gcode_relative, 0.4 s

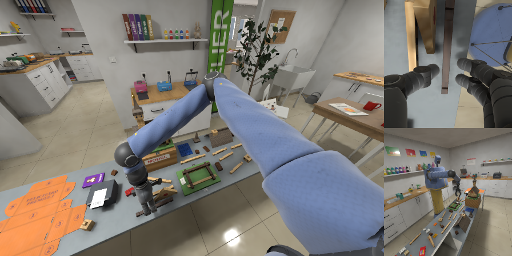R 470 123 69, -4 -1 -100, -98 -20 4, 28, tips 0 -26 176, 15 24 178, -15 24 178. Base. Camera 141 -22 779, 77 -18 -61, -23 -97 0

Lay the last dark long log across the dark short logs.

G91 G1 X0.5 Y-0.6 Z-38.4 A0.0 B0.0 C0.0 S19.2
M100 (thumb) 0.0 4.6 0.0
M100 (index) 0.0 -4.1 0.0
M100 (middle) 0.0 -5.1 0.1
